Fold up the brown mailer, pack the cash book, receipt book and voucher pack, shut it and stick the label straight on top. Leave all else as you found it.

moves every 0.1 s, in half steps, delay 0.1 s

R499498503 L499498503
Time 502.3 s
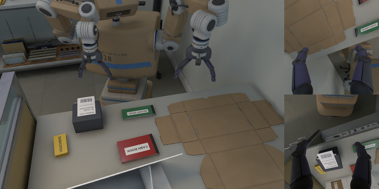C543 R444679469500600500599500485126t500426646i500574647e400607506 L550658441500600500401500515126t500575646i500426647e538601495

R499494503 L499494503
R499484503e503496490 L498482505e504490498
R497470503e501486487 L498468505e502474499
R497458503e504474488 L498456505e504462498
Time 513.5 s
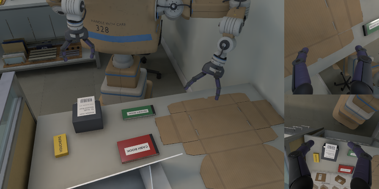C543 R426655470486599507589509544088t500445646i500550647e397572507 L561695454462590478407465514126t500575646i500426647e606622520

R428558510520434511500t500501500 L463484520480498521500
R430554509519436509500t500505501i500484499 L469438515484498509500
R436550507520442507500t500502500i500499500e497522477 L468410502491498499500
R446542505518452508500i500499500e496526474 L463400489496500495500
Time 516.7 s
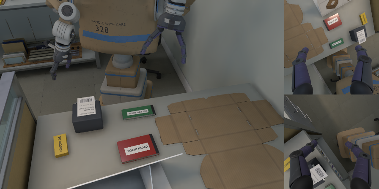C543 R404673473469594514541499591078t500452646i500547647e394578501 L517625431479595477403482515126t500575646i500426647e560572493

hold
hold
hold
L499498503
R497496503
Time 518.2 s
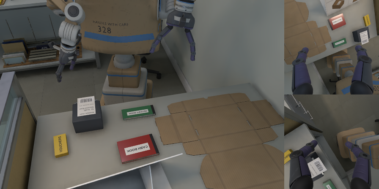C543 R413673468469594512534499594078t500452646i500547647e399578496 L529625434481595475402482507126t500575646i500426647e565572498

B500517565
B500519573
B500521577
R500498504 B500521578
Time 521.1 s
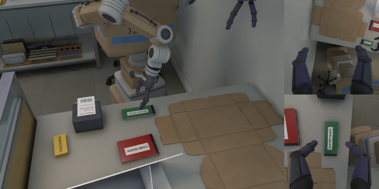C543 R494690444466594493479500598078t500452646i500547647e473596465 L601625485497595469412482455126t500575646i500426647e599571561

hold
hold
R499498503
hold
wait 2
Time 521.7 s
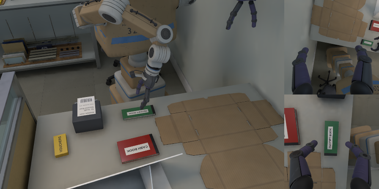C543 R495691444466594493479500598078t500452646i500547647e473596465 L601625485497595469412482455126t500575646i500426647e599572560

R494528500
R489558500
R487572499e502558473
R487566499e498558473
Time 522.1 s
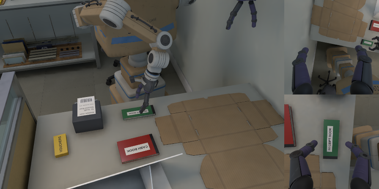C543 R494699444466594493479500598078t500452646i500547647e473600463 L601625485497595469412482455126t500575646i500426647e599572560

R489540500
R494512502
hold
hold
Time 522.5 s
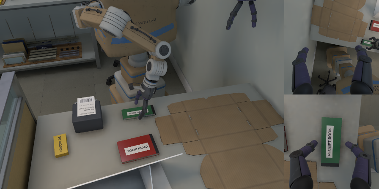C543 R492706443466594493479500598078t500452646i500547647e473607459 L601625485497595469412482455126t500575646i500426647e599572561

R498498501
R498502501
R498506501
R496508502
R496508502
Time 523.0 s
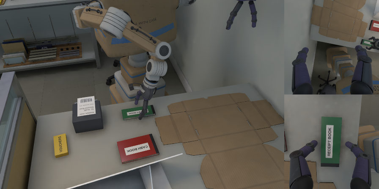C543 R493707443466594493479500598078t500452646i500547647e473608459 L601625485497595469412482455126t500575646i500426647e599572560

R498508501
R498508501
R498508501
R498498501
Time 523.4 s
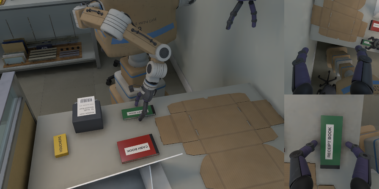C543 R493709443466594493479500598078t500452646i500547646e474609459 L601625485497595469412482455126t500575646i500426647e599572561

hold
hold
hold
hold
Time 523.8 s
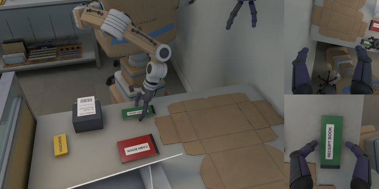C543 R493709443466594493479500598078t500452646i500547646e474610459 L601625485497595469412482455126t500575646i500426647e599572560

hold
R496498502t500507500i500492500
R494496502499500498500t500512500i500488500
Rt500511500i500488500
Rt500511500i500488500
Rt500503500i500496500
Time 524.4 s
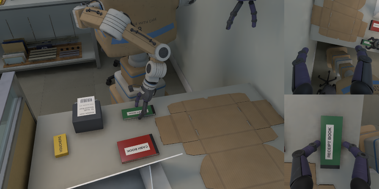C543 R492709443467594493479500598058t500462646i500537646e473609459 L601625485497595469412482455126t500575646i500426647e599572560

Rt500507498i500488498
R496494500t500513496i500479495
R494476496t500515496i500477494
R490456487500496500500t500517497i500475494
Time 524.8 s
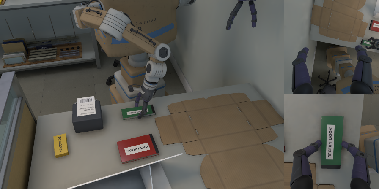C543 R492708443467594493479500598053t500465646i500535646e473609459 L601625485497595469412482455126t500575646i500426647e599572561

R481448465503478497500
R472454442508456493500e449468480
R464464422509442490500t500516496e433482469
R457476412505438491500e431494468
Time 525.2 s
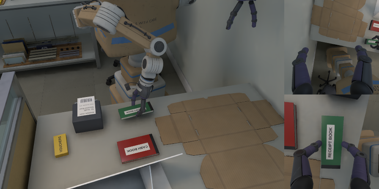C543 R489699436471595490464498593052t500466646i500534646e466602457 L602625485496595469412482455126t500575646i500426647e599572561

R455482406501436493500e428506467
R453482407500436496500e429514469
R447486407498436496500e424516473
R441490414497436497500e422516478
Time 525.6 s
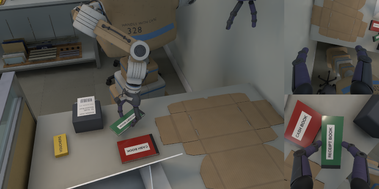C543 R480696416482597483426499567052t500466646i500534646e450602450 L601625485497595469412482455126t500575646i500426647e599572561

R432494420493434499500e414520481
R425496427491436499500e407528484
R419504440491438499500e399538490
R408510449490440502500e396536499
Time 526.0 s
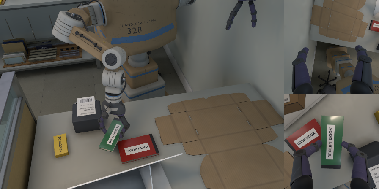C543 R467695398494596474404501526052t500466646i500534646e431606446 L601625485497595469412482455126t500575646i500426647e599572561

R407518463490444502500e398536509
R417526476492450501500e410542513
R438538486494466500500e435544511
R460544493496484500500e467538505
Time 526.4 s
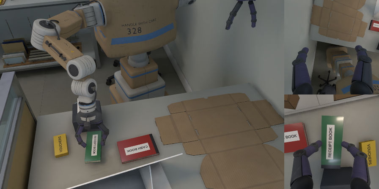C543 R449699389505595468401501486052t500466646i500534646e409613448 L601625485497595469412483456126t500575646i500426647e599572561

R482540499e493530499
R496528500e500520496
R499514503
R502502504
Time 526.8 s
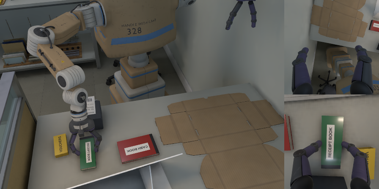C543 R443708388508594467402501479052t500466646i500534646e404620448 L601625485497595469412483455126t500575646i500426647e599572560

hold
hold
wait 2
R502494504
R503494503
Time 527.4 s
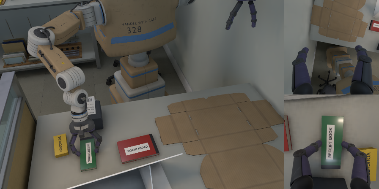C543 R443709388508594467402501479052t500466646i500534646e404620448 L601625485497595469412483455126t500575646i500426647e600571561

hold
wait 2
Rt500508499i500487498
R500490504t500499500i500499500
R502468504t500498500i500502500
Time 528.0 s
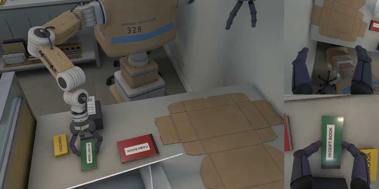C543 R444709388508594467402501479052t500466646i500535647e405620448 L601625485497595469412483455126t500575646i500426647e600571561

R508446503t500496500i500504500
R529438508500498500500t500494500i500507500
R552444511
R578460516501496502500i500503500
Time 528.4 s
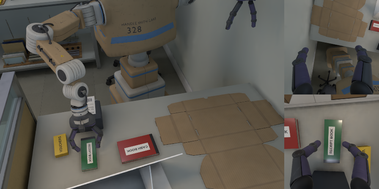C543 R446700388508594467402501478062t500461646i500539647e405616449 L601625485497595469412483455126t500575646i500426647e600571561

R596476517501496502500
R605484520500496500500
R608486521500496500500
R603486520500496500500
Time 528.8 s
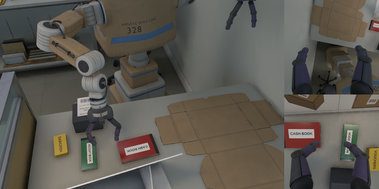C543 R465694391509594467403501476068t500458646i500542647e418613445 L601625485497595469412483455126t500575646i500426647e600571560

R603486520500494500500
R590488519
R571490516
R538492508499498498500
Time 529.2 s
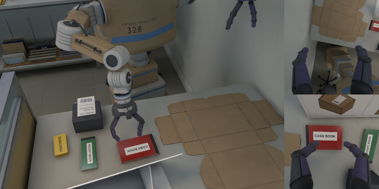C543 R487692395509594468404500473068t500458646i500542647e436612445 L601625485497595469412483455126t500575646i500426647e600571561

R512496504
hold
hold
hold
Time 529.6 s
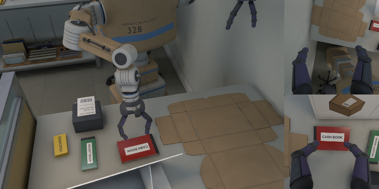C543 R492691396510594468404501472068t500458646i500542647e440612445 L601625485497595469412483455126t500575646i500426647e600571561

hold
hold
R496498502
hold
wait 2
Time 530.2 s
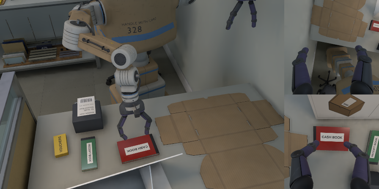C543 R491692396510594468404501472068t500458646i500542647e439612445 L601625485497595469412483455126t500575646i500426647e600571561

Rt500497500i500504500
Rt500481500i500519500
Rt500460494i500540494
Rt500453485i500550484
Rt500463481i500541482
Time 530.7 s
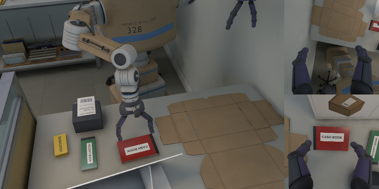C543 R491692396510594468404501472126t500427644i500571645e439612445 L601625485497595469412483455126t500575646i500426647e600571561

Rt500480486
hold
Rt500494494
Rt500499498
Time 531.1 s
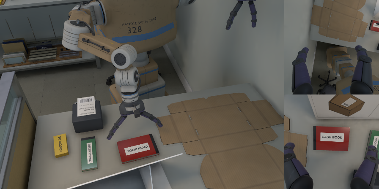C543 R491692396510594468404501472126t500399627i500602629e439612445 L601625485497595469412483455126t500575646i500426647e600571561

R498510501t500505504i500494503
R499534498
R500556494t500505504i500496502
R501568491t500501501
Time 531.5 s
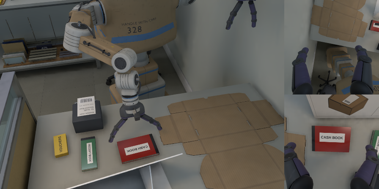C543 R492697395510594468404501472126t500403630i500596632e440614445 L601625485497595469412482455126t500575646i500426647e600571561

R500562494t500504503i500495504
R499548498t500503503i500497502
R500528500t500504503i500493504
Rt500500501i500499499
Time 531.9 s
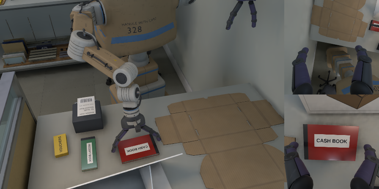C543 R492710393510594468404501472126t500407634i500592635e443623444 L601625485497595469412483455126t500575646i500426647e600571561

R499500503i500501499
Rt500499499
hold
Rt500514510i500488509
Rt500512509i500488508
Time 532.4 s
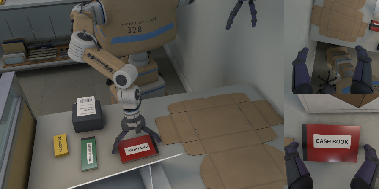C543 R492710393510594468404501472126t500406633i500593634e443623444 L601625485497595469412482455126t500575646i500426647e600571561

Rt500513508i500489507
Rt500501500i500497501
Rt500504502i500491504
Rt500510504i500481507
Rt500515506i500476508
hold
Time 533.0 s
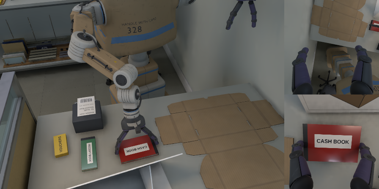C543 R492710393510594468404501472126t500418642i500581642e443623444 L601625485497595469412483455126t500575646i500426647e600571561

Rt500516506i500476508
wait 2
R499470503
R496444502
R488432498
R476442495501500502500
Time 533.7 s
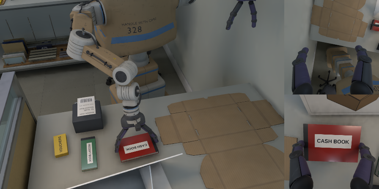C543 R492705393510594468404501472126t500419642i500581642e442620444 L601625485497595469412483455126t500575646i500426647e600571561

R459476489
R450510484500500500500
R455538484
R468548489
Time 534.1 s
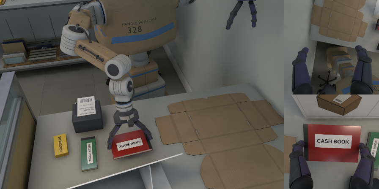C543 R483701390510594468404501472126t500419642i500581642e434618443 L601625485497595469412482455126t500575646i500426647e600571561

R483544496
R494532502
R500514504
hold
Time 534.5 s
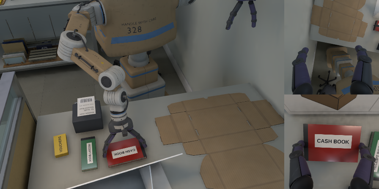C543 R480709389510594468404501472126t500419642i500581642e434622443 L601625485497595469412483455126t500575646i500426647e600571561

hold
Rt500511505i500482507
R499494503t500504502i500494503
Rt500499499i500501499
R501490502t500497498i500503498
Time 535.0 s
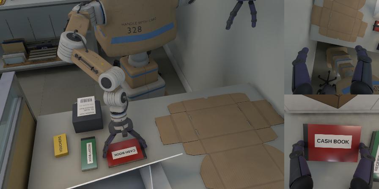C543 R480710389510594468404501472126t500418642i500582642e433622443 L601625485497595469412483455126t500575646i500426647e600571561

R501470502t500495496i500505496
R499452503t500494496i500506496
R497444503t500496497i500503498
R499446503e509466505
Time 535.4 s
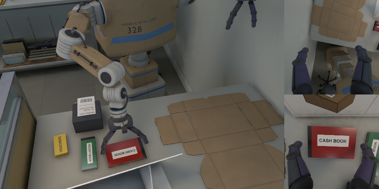C543 R480702389510594468404501472126t500412637i500588638e432618443 L601625485497595469412483455126t500575646i500426647e600571561

R499464503
hold
hold
hold
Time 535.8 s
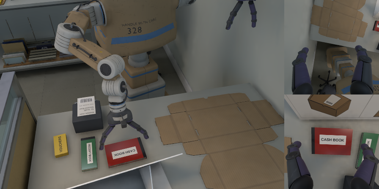C543 R480698389510594468404501472126t500411637i500588638e433614444 L601625485497595469412482455126t500575646i500426647e599572561

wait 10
Rt500502502i500498502
Rt500507505i500494504
Rt500511507i500489507
Rt500511507i500489507
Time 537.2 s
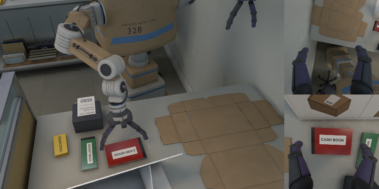C543 R480698389510594468404501472126t500416640i500584640e433614444 L601625485497595469412483455126t500575646i500426647e599572561

Ri500492505
hold
hold
hold
R515488526504500498500t500506500i500493500 L493520488499502498500t500495500i500506500
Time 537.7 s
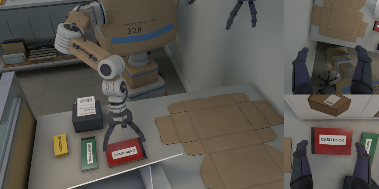C543 R480698389510594468404501472126t500425646i500575646e433614444 L601625485497595469412483455126t500575646i500426647e599572561

R532476552509500496500t500512500i500488500 L484544472498504494500t500488500i500512500
R545468572515498494500i500489500 L480564461495504493500t500488500i500511500
R552462585516498491500t500509499i500489499 L477574453495506493500t500491500i500511500
R557460591518498491500t500507500i500489500 L474580448495506493500t500494500i500511500
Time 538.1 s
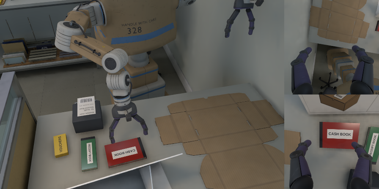C543 R486694398513596473404505472111t500436646i500563647e433612444 L599634480499595468411485457110t500563646i500437647e602575557

R555462588519498492500t500506500i500489500 L474578446494506492500t500495500i500511500
R550466579517498493500t500506500i500488500 L473584444494506492500t500495500i500511500
R539474564513498495500t500507500i500488497 L474582446494506492500t500493499i500511497
R521484537509500496500t500507500i500488492 L474582448494506492500t500492500i500511493
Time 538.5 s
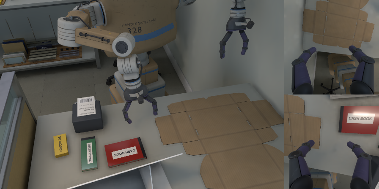C543 R498687416519597484405514471088t500445646i500550647e436608445 L594652467503594466408489462089t500556646i500450647e602582546

R506492515t500508500i500486485 L476582447494506492500t500492500i500512487
Rt500508497i500489487 L475582445494506490500t500492498i500512487
Rt500508494i500490492 L474582446494506490500t500492494i500511491
Rt500508491i500492498 L474582446494506492500t500492491i500510496
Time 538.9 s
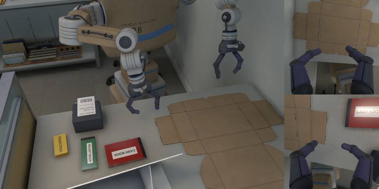C543 R501685420520597488405516472060t500455646i500531633e437607446 L588669456507593463406494466062t500545646i500467635e599591533

Rt500512487 L477578449494506492500t500490488
Rt500511490i500496500 L479568454494506492500t500489490
Rt500508494 L484550466495504493500t500492494
Rt500505498 L491528482t500494498
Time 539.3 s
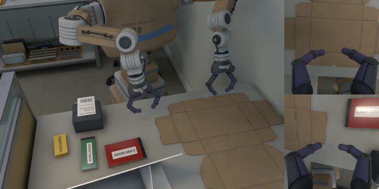C543 R501685420520597488405516472038t500469632i500524631e437607446 L583686444511591461404499470039t500532633i500476631e592602521

Rt500505500 Lt500495499
Rt500494503i500498499 Lt500505503i500501500
Rt500502500i500500499 Lt500497500
Ri500501500
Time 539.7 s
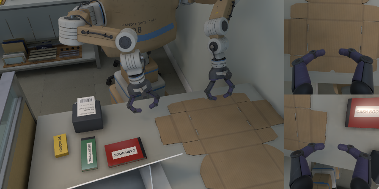C543 R501685420520597488405516472033t500473631i500523631e437607446 L582690442512591460404500471034t500527631i500477631e590605519

Rt500505498i500501500 Lt500495498
L502496504
R502498504 L503496503
hold
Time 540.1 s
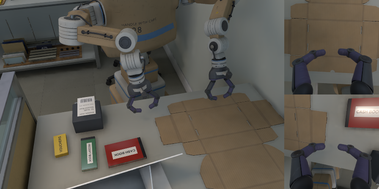C543 R501685420520597488405516472031t500476630i500523630e437607446 L582690442512591459404500471030t500524630i500477631e590605519

hold
hold
B500504498
B499516493
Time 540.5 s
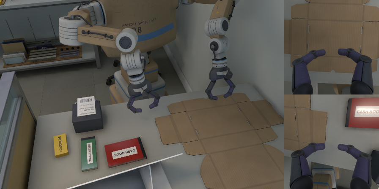C543 R501685421520597488405517472030t500476630i500523630e437607446 L583690442512591460404500471030t500524630i500477631e591605519

B497532487
L507498508 B496544482
B496549480
B496548481
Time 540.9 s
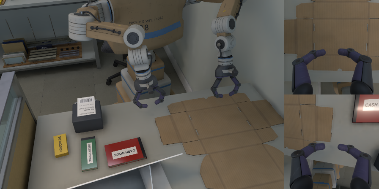C543 R510685430520597487404516477030t500476630i500523630e447607458 L592690447510591459403500476030t500524630i500477631e604605523

B497539485
B498525490
hold
hold
